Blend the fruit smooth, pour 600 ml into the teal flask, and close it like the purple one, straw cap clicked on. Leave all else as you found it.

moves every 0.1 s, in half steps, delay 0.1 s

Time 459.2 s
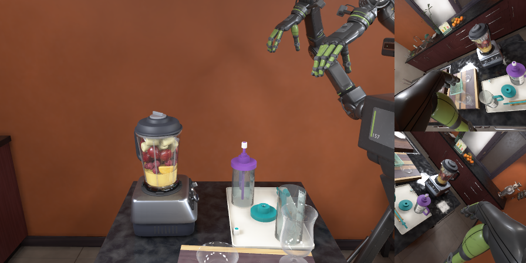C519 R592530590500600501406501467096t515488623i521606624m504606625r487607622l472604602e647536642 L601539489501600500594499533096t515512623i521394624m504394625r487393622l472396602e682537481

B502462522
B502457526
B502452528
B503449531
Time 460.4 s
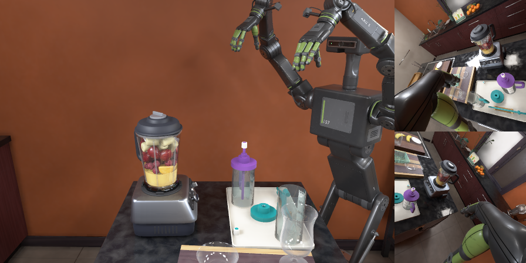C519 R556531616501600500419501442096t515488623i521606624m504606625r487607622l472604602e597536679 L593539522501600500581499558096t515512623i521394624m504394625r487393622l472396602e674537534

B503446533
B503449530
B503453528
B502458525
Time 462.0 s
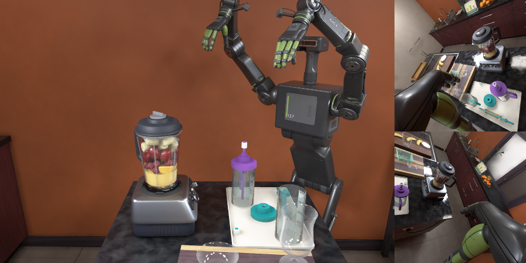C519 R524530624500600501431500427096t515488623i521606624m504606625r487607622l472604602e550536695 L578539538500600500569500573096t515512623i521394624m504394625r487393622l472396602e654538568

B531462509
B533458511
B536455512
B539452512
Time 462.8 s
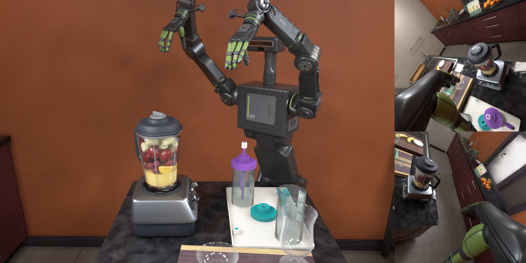C519 R474531619500600501436501423096t515488623i521606624m504606625r487607622l472604602e499536691 L534539537501600500563499577096t515512623i521394624m504394625r487393622l472396602e611538572

B544445514
B543446513
B542448513
B541450513
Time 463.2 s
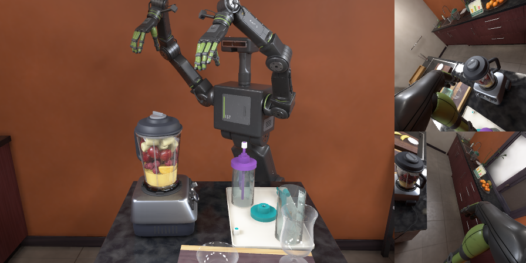C519 R445531614501600501440501420096t515488623i521606624m504606625r487607622l472604602e466536688 L508539535501600500560499580096t515512623i521394624m504394625r487393622l472396602e584537573

B539452512
B535456511
B532460510
B529465509
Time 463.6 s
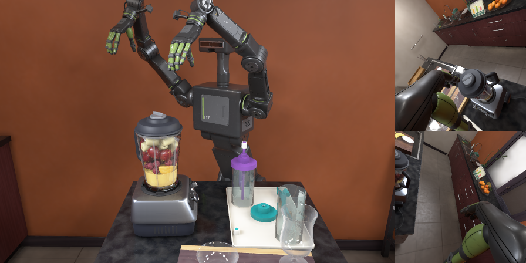C519 R420531609501600501443501418096t515488623i521606624m504606625r487607622l472604602e439536683 L486539532501600500557499582096t515512623i521394624m504394625r487393622l472396602e560537573

B525470508
B520475507
B516480505
B511486503
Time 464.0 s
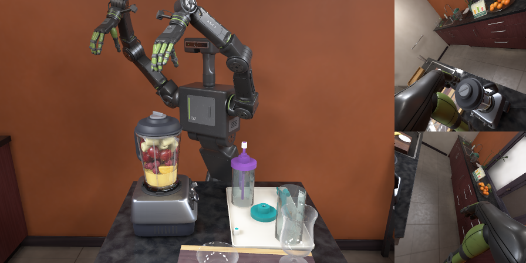C519 R406531605500600501445501417096t515488623i521606624m504606625r487607622l472604602e420536679 L474539530501600500555499583096t515512623i521394624m504394625r487393622l472396602e545537572

B506493502
hold
hold
hold
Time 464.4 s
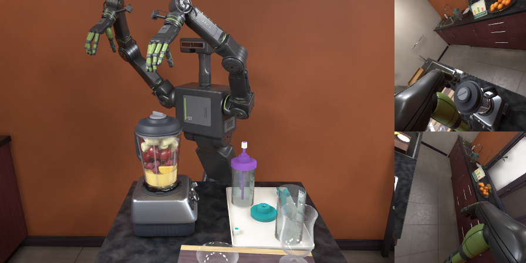C519 R402531604500600501445501417096t515488623i521606624m504606625r487607622l472604602e415536678 L471539529501600500555499584096t515512623i521394624m504394625r487393622l472396602e541537572

hold
hold
R496500500 L498500501
L501498502t514491502i501494498m500497500
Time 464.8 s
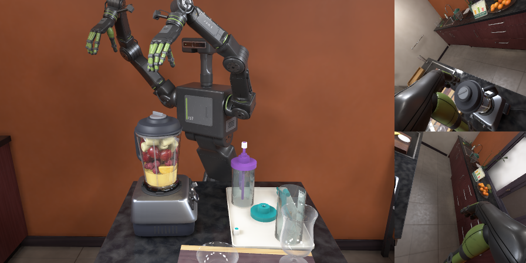C519 R403531604500600501445501417096t515488623i521606624m504606625r487607622l472604602e415536678 L471539529501600500555499584096t515512623i521394624m504394625r487393622l472396602e540537572

Lt545465498i502482491m500486497r499494498l499499499
Lt559435481i504473484m500477494r498484493l497496498
R508496502 Lt540415461i504470477m500466485r496470483l493489492
Lt500420454i503481484m500472484l490481483
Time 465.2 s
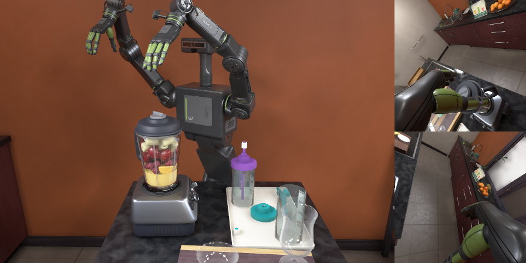C519 R403531604500600501445501417096t515488623i521606624m504606625r487607622l472604602e415536678 L471539529501600500555499584076t572465614i524372612m504374621r486381617l470395602e540537572

Lt479448470m500480484r497481485l492487488
Lt482477487i501499498m501492492r499491491
Lt490495499i501502501m501503503l498500499
Lt494506509i502511510m500542522r501521515l500506505
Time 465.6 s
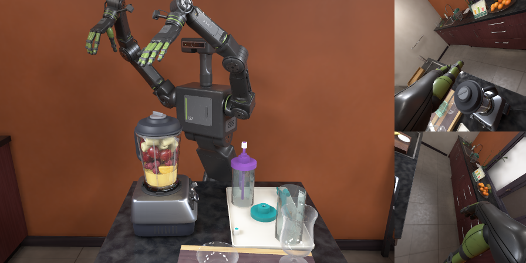C519 R403531604500600501445501417096t515488623i521606624m504606625r487607622l472604602e415536678 L471539529501600500555499584029t560399576i526360601m504349604r483357599l461379588e540537572

R504498503 Lt490513515i502521516m500593507r504575518l505541517
Lt483518515i502525517m501599460r507602481l514575498
Lt479514510m501560439r506575444l516571462
Lt485509503i500509504r503529448l504538453
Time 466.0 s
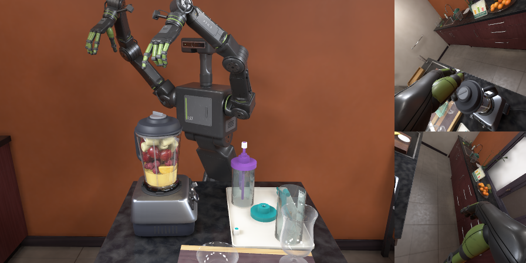C519 R403531604500600501445501417096t515488623i521606624m504606625r487607622l472604602e415536678 L471539529501600500555499584000t544414593i529383618m505456593r489452601l473443599e540537572

Lt492503498i500505502l506507468
Lt498503500m500500496r500500494l503499490
Lt500503502r500499495l501499496
L508502502504496503500t500503502
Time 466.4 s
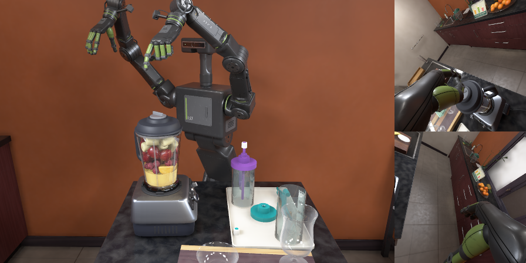C519 R403531604500600501445501417096t515488623i521606624m504606625r487607622l472604602e415536678 L471539529501600500555499584000t533420593i529390621m505459565r490463562l478463556e540537572

L514508504507488505500t500502501
L523518503515480506500
L531526503521472509500
L539534504527462512500
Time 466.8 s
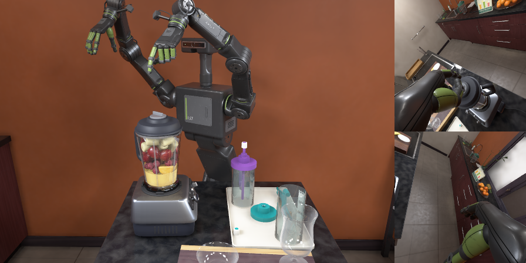C519 R403531604500600501445501417096t515488623i521606624m504606625r487607622l472604602e415536678 L474542530497600508545494589000t533422595i529390621m505460564r490462559l478462554e543538570

L544540505531456515500
L547544506534454515500
L548544508536454515500e557520479
L546546509536454515500e559522483
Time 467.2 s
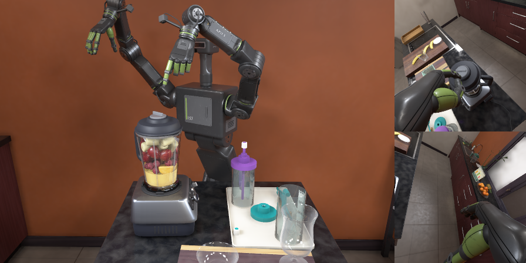C519 R403531604500600501445501417096t515488623i521606624m504606625r487607622l472604602e415536678 L482551532479594527516476596000t533422595i529390621m505460564r490462559l478462554e555542564

L546546509536452515500e561528482
L544552505536452515500e562534479
L540560498536452515500
L538576490536452515500
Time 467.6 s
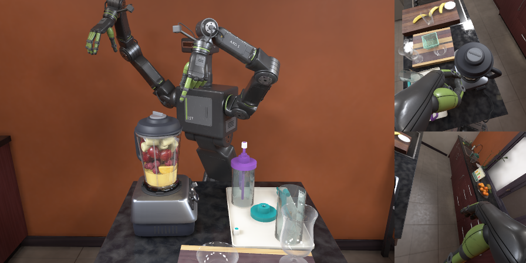C519 R403530604500600501445501417096t515488623i521606624m504606625r487607622l472604602e415536678 L491562533457581539487451586000t533422595i529390621m505460564r490462559l478462554e569548561

L536586482534454515500
L533596477534454515500
L530606472534452515500e558562488
L527610471536452515500e554560495
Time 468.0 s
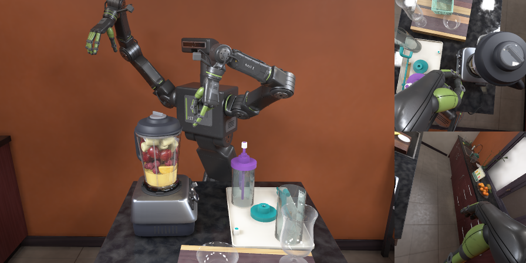C519 R403531604500600501445501417096t515488623i521606624m504606625r487607622l472604602e415536678 L497582529434564538467429562000t533422595i529390621m505460564r490462559l478462554e584561556

L528608473536454515500e551562497
L527608474533454514500e548564500
L526608472533454514500e544560505
L523594476530458513500e533548507
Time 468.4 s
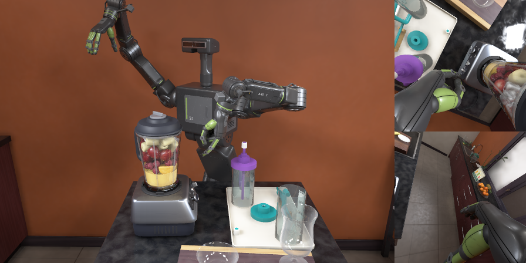C519 R403531604500600501445501417096t515488623i521606624m504606625r487607622l472604602e415536678 L502606522416547526460413527000t533422595i529390621m505460564r490462559l478462554e596575556

L520576482524466510500
L514556488517474506500
L508536493512484505500
L503516498505492502500
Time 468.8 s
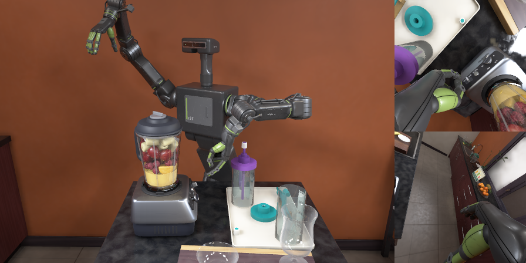C519 R404530604500600501445501417096t515488623i521606624m504606625r487607622l472604602e415536678 L506621517408538512462407503000t533422595i529390621m505460564r490462559l478462554e602584557

hold
L499498503
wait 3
L500496504
L501494506
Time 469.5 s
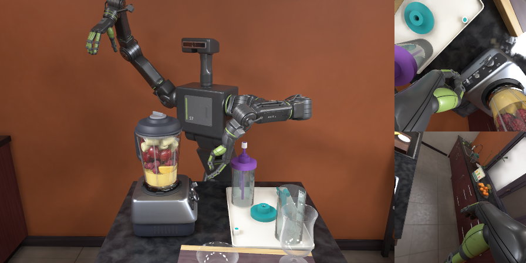C519 R404531604500600501445501417096t515488623i521606624m504606625r487607622l472604602e415536678 L506623516408537511463407501000t533422595i529390621m505460564r490462559l478462554e602585557

hold
hold
hold
L486508496499498503500
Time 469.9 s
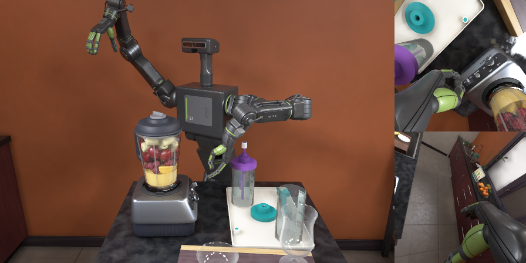C519 R404530604500600501445501417096t515488623i521606624m504606625r487607622l472604602e415536678 L506622517408537511463407501000t533422595i529390621m505460564r490462559l478462554e603585558

L472520491499496503500
L459528488500496500500
L456526490500496500500
L463520495
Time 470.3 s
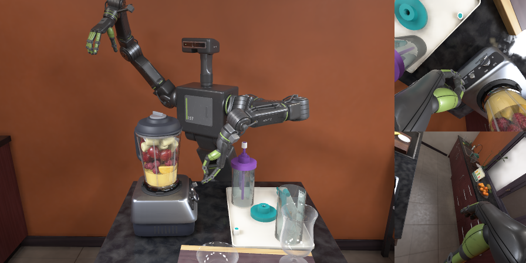C519 R404530604500600501445501417096t515488623i521606624m504606625r487607622l472604602e415536678 L500627514407536509463407500000t533422595i529390621m505460564r490462559l478462554e599584555

L474510503
L489502518
L497498531
L502498536
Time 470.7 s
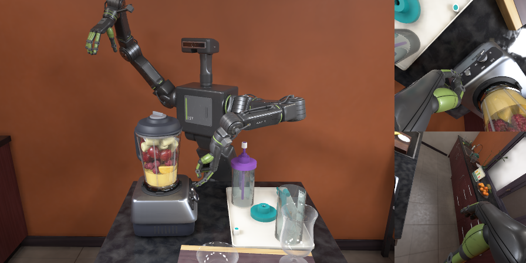C519 R403531604500600501445501417096t515488623i521606624m504606625r487607622l472604602e415536678 L495629515407536508464407500000t533422595i531390621m505460564r490462559l478462554e595584553

L501498538
L500498532i492500501
L500496516i493500501
L504498503i491502501
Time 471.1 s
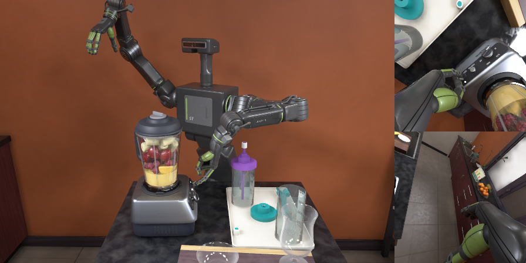C519 R404530604500600501445501417096t515488623i521606624m504606625r487607622l472604602e415536678 L495629519407536507464407501000t533422595i536389620m505460564r490462559l478462554e597584554

L511494491i490501501
L528482489i491501501e508494507
L543470490i493502501
L544468496i500501500
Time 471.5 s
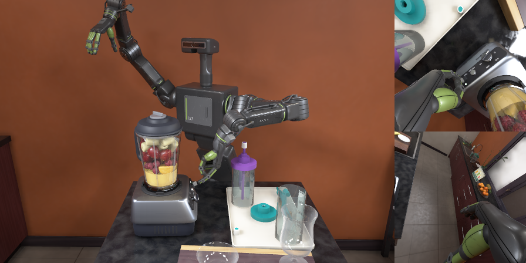C519 R403531604500600501445501417096t515488623i521606624m504606625r487607622l472604602e415536678 L499627517407536508464407500000t533422595i526390622m505460564r490462559l478462554e598584555

L537474500i503500500
L519484501i504499499
hold
L499496503
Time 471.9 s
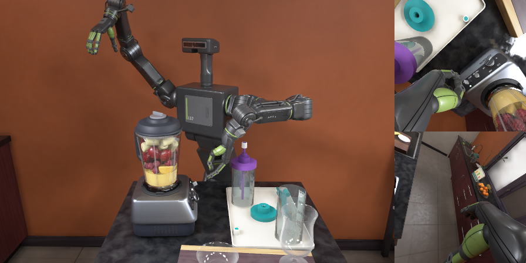C519 R404530604500600501445501417096t515488623i521606624m504606625r487607622l472604602e415536678 L506623517407536508464407500000t533422595i528391621m505460564r490462559l478462554e603585558

hold
hold
Lt500506508i499500501m500501504
Lt497528524i498502502m500501521r500500501
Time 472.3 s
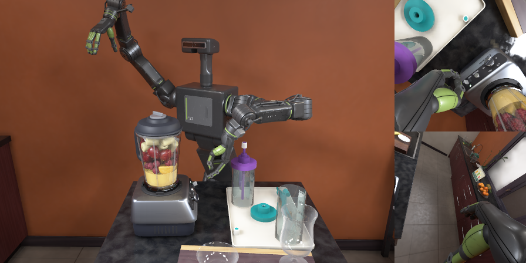C519 R403531604500600501445501417096t515488623i521606624m504606625r487607622l472604602e415536678 L506623517407536508464407500000t533422595i529390621m505460565r490462559l478462554e603585558

Lt491555530i496505503m500474552r500500502l501500502
Lt486570521i496505503m501441554r500499505
Lt487554507i497502501m501443534l501499504
Lt490537497m501464508
